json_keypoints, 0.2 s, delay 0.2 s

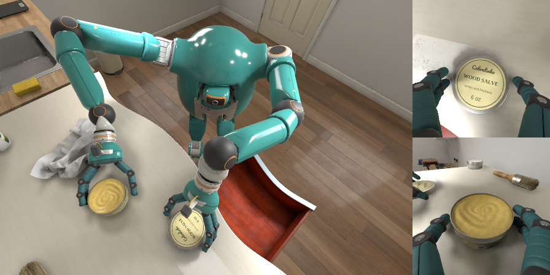R 604 -298 1128, 91 23 -35, 27 -96 6, 112, tips 0 -65 145, 12 64 147, -12 64 146. L 675 -76 1130, 51 -28 -82, -54 -84 -5, 116, tips 0 67 145, 12 -66 147, -12 -66 147. Camera 754 -46 1695, -53 1 -85, -4 100 4
{"right": {"points": [495.2, -325.4, 1169.8, 586.5, -234.3, 1123.9, 622.0, -360.7, 1132.4], "thumb": [0.0, -64.8, 145.4], "index": [11.5, 63.7, 146.6], "middle": [-11.5, 64.1, 146.4]}, "left": {"points": [614.1, -42.3, 1227.9, 637.9, -132.8, 1126.6, 711.5, -18.9, 1133.2], "thumb": [0.0, 66.8, 145.3], "index": [11.5, -66.1, 146.8], "middle": [-11.5, -66.1, 146.8]}}

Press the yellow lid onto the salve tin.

{"right": {"points": [495.8, -325.6, 1172.9, 589.3, -242.5, 1127.8, 620.3, -352.5, 1134.7], "thumb": [0.0, -58.4, 145.4], "index": [11.5, 53.9, 146.5], "middle": [-11.5, 52.6, 146.3]}, "left": {"points": [614.1, -43.2, 1227.4, 642.0, -127.2, 1126.1, 708.0, -25.3, 1132.6], "thumb": [0.0, 61.2, 145.4], "index": [11.5, -57.7, 146.9], "middle": [-11.5, -57.5, 146.6]}}
